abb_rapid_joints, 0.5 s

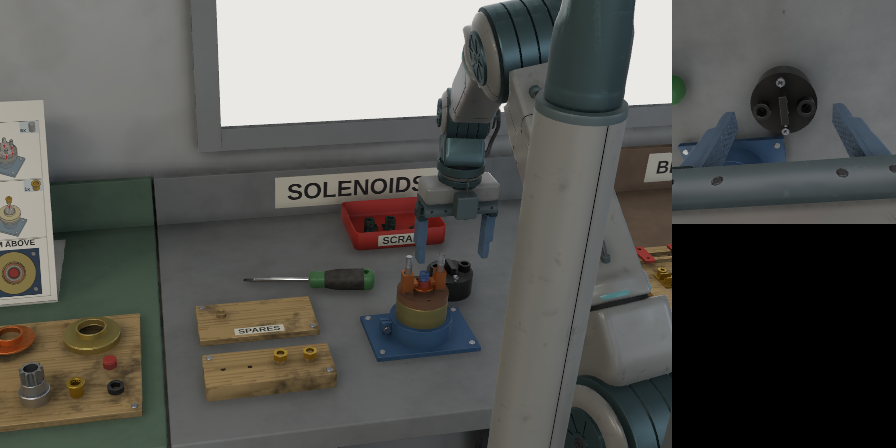R joints -19 37 -19 92 15 53 -13, 609 58 69, 0 0 -100, 14 -99 0, 90. Torso joints 496. Base. Camera -546 326 730, 88 -7 -47, -6 -100 3
MoveAbsJ [-19.3,37.5,-19.1,92.4,14.6,52.6,-13.2], vmax, fine, tool0;
g_MoveTo 90.0;
Set_torso [495.6];
Set_base [0.0,0.0,0.0];

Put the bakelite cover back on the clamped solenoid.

MoveAbsJ [-18.4,41.0,-17.7,93.8,15.8,47.5,-14.1], vmax, fine, tool0;
